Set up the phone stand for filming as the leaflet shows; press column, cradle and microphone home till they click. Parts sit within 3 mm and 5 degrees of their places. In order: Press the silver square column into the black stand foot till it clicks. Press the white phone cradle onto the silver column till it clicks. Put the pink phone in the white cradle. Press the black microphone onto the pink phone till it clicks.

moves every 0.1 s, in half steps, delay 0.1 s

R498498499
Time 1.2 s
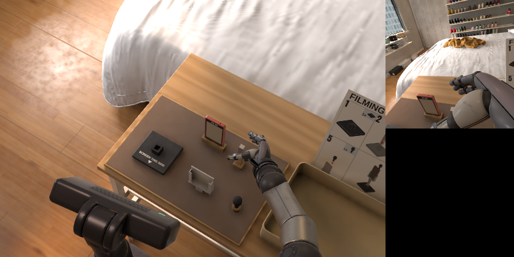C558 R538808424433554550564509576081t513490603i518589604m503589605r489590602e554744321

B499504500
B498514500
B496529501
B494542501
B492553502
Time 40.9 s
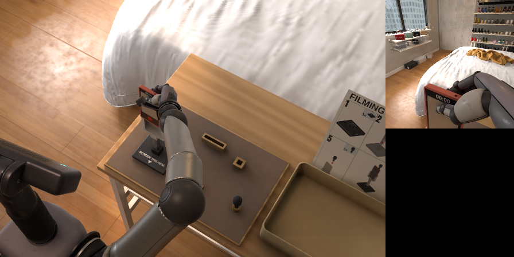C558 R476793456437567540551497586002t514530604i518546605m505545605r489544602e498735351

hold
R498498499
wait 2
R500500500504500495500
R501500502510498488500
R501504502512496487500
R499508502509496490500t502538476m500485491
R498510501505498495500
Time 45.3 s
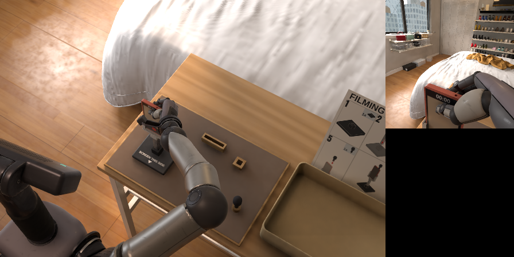C558 R476810457441568543549488586005t514529605i518547605m503545605r490544602e510750354

Rt500497500i500503500m500503500r500504500
Rt500497500i500504500m500505500r500506500
Rt499489500i500513500m500514500r500513500
Rt499484500i500518500m501519500r500516500
Rt499487500
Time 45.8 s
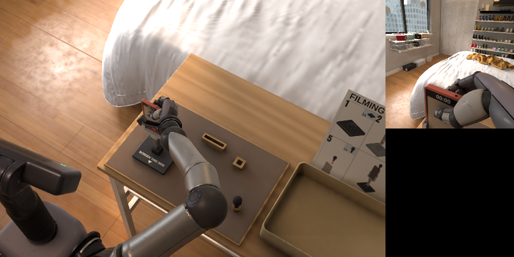C558 R476810457441568543549488586028t513518605i518559605m503558605r490557602e510750354

Rm500509500r500511500
hold
hold
Rm500501500
hold
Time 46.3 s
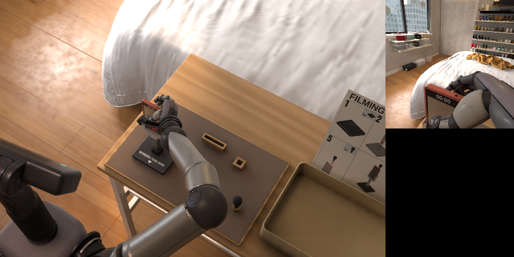C558 R476810457441568543549488586044t512511605i518567605m503568605r490567602e510750354

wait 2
R512512487498504499500
R529526471498508499500
R553540451498516499500
R570546434498524501500t500496500i500504500m500504500r500505500
R584550422495532503500t500495500i500505500m500505500
R590552415495536503500
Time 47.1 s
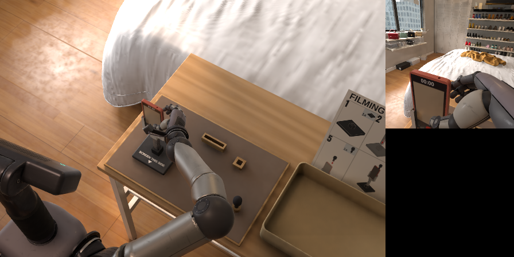C558 R486816449445569548558489581048t512509605i518569605m503570605r490570602e516754345

R593552414495540503500
R595554412493542502500r500501500
R595554412493544502500
R595554414493544502500
R593554414493544502500
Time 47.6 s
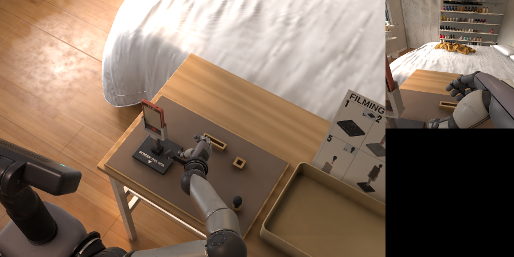C558 R506827431459570559579494561054t512506605i518572605m503573605r490573602e520760328

R593554414493542502500
R593556414493542502500e503548422
R594558416495540503500e501552423
R591560420495538503500e498554433
R584560424495534503500
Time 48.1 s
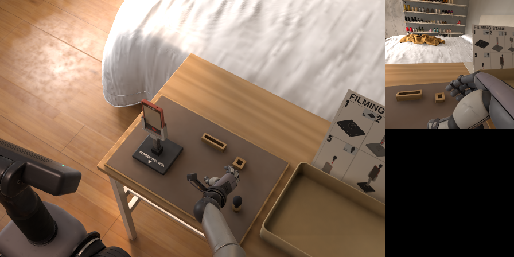C558 R526839413477571566594498535054t512506605i518572605m503573605r490573602e521770312

R565556439495528503500
R547550457498520501500
R525534476
R511518491
R501504498498502499500
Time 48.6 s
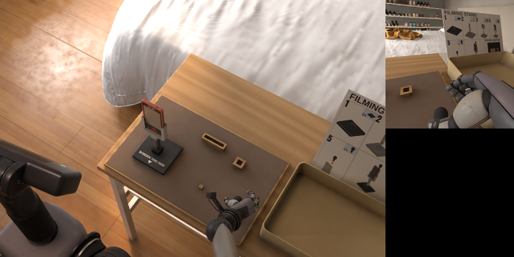C558 R538849403486572568598500520054t512506605i518572605m503573605r490573602e520777307

hold
hold
hold
R497518510
R497538518502500501500
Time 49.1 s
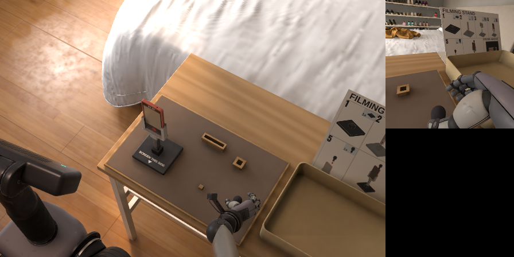C558 R538850403487573567598500519054t512506605i518572605m503573605r490573602e521776308

R495552517
R496550513
R496534505
hold
hold
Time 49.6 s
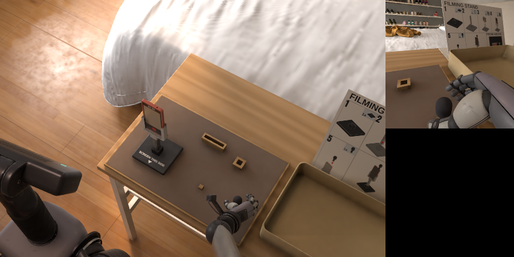C558 R538859405487572568598500519054t512506605i518572605m503573605r490573602e523780314

Rt500504500i500495500m500496500r500496500
Rt500505500m500495500r500495500
Ri500495500m500495500r500495500
Rt500504500i500495500m500495500r500495500
Rt500504500i500495500m500495500r500495500
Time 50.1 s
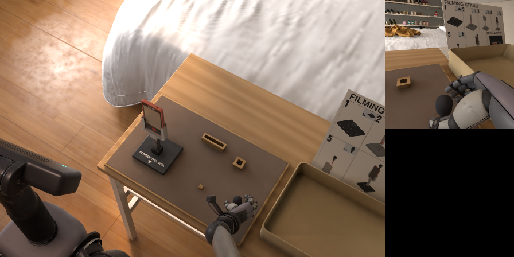C558 R538859405487572568598500519045t512510605i518567605m503568605r490568602e523780315

Rt500504500i500495500m500495500r500495500
Rt500504500i500495500m500495500r500495500
Rt500504500i500495500m500495500r500495500
Rt500504500i500495500m500495500r500495500
Rt500505500i500495500m500495500r500495500
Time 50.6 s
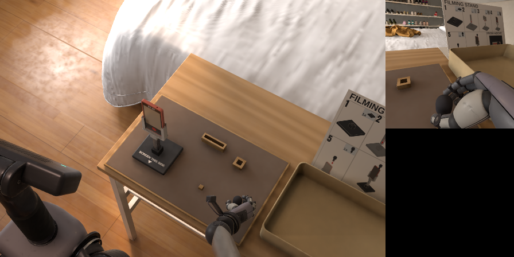C558 R538859405487572568598500519032t513516605i518559605m503560605r490560602e523780315

Rt500505500i500495500m500495500r499495500
Rt500505500i500495500m500495500r499495500
Rt500502500i500495500m500497500r500495500
Rt500504499i500498499m500499499r500494500
Rt501512497i499495498m500497499r500496500
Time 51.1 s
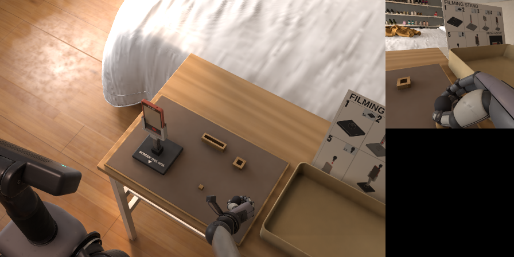C558 R538859405487572568598500519023t513519605i518554606m503555606r489553602e523780315

Rt502520494i499492497m500495498
Rt502521494i499490497m501494498
Ri499488496m501493497r500499500
Rt501519494
Rm500492497
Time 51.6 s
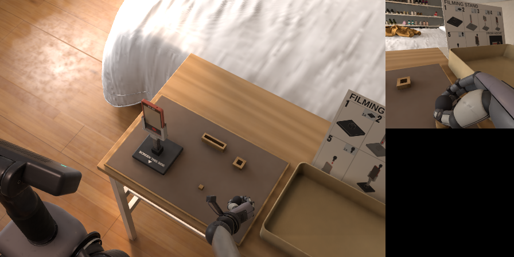C558 R538859405487572568598500519020t513522604i517554605m504555605r489549602e523780315

hold
hold
R499476502
R495452503
R481420515
R463400529498500499500
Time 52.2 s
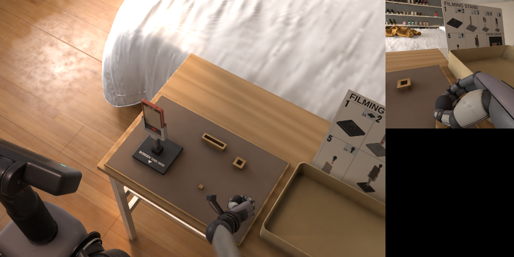C558 R538855405487572568598500519020t513522604i517554605m503555605r489549602e522777312

R446390543
R434388552496500499500
R426390558e484414551
R422392563e477412560
R420394565498500499500e470412564
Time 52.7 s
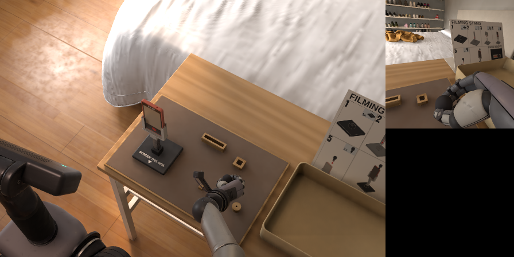C558 R526833415487573567598500519020t513522604i517554605m503555605r489549602e519760320

R417396566496500499500e460410570
R415396568
R412398569
R412400569498500499500
R412402569
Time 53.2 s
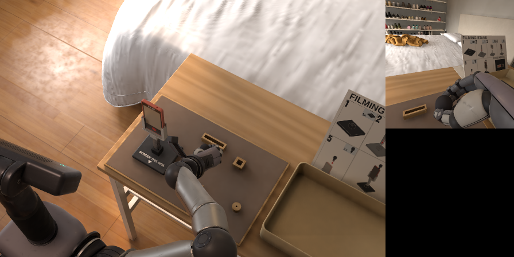C558 R510811429488574566598500519020t513522604i517554605m503555605r489549602e509742334

R410404570498500499500
R409406572498500499500
R405410573t500519494
R405414571
R413428567
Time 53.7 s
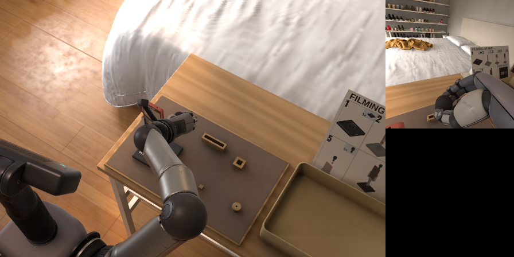C558 R492792444488575565598499518020t512522604i517554605m503555605r489549602e494731347

R426446558
R447478541
R469504522
R485514510500500500500
R495510503
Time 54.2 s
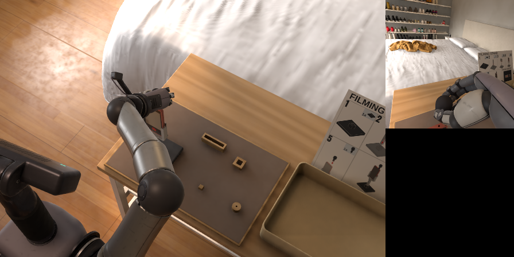C558 R480785453488575565598500519020t512522604i517554605m503555605r489549602e487729355

hold
hold
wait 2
R500500500
R502504501498500501500
R502508501
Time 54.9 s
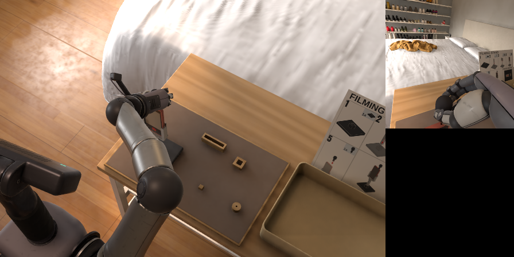C558 R480786453488576564598500519020t512522604i517554605m503555605r489549602e487729355

R500510500
R498512499
R498512501
R498512501
R498512501
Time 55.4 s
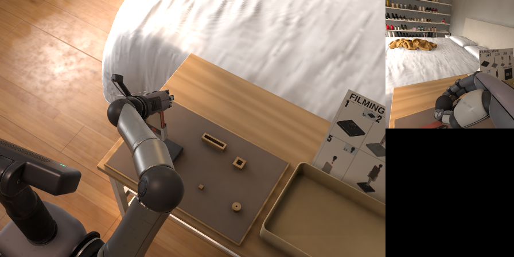C558 R480789454488576564598500518020t512522604i517554605m503555605r489549602e488730356

R498512499
R498512499
R498514499
R498514499
R498514499
